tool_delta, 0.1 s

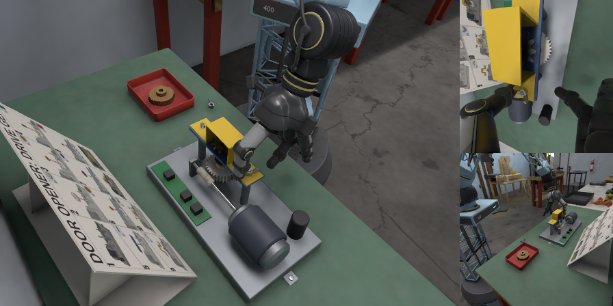R 93 542 450, -27 94 -21, 74 34 58, 74, tips 0 -50 176, 30 122 159, 0 47 178, -30 124 157. Camera 676, 5 75 66, 100 -7 0

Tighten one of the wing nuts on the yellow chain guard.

R513513495500500500501t500498500i500503497m500500499r500500500
